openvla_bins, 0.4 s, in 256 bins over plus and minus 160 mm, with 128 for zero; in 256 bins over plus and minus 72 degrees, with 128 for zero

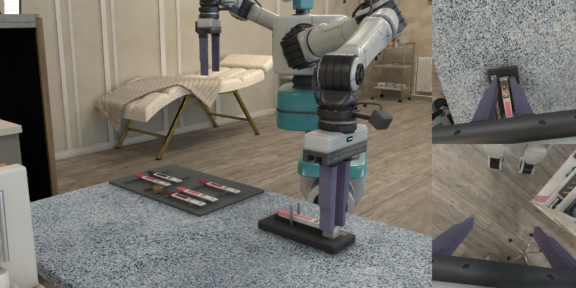R -19 -248 1680, 1 97 23, -26 23 -94, 128. L 204 135 882, 1 97 23, -70 17 -69, 26. Camera 387, -1 -97 -23

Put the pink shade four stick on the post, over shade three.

128 128 128 128 128 128 255 128 114 124 128 128 128 45
